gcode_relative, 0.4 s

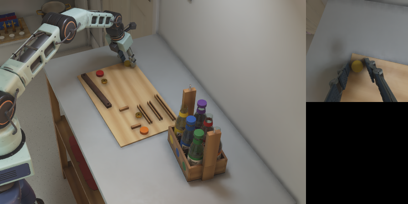R 640 479 37, 31 18 -93, 51 -86 0, 47. Base. Camera 35 -1055 1309, 32 66 -68, 91 -41 3

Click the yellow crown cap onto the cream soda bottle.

G91 G1 X-0.2 Y-0.4 Z-1.8
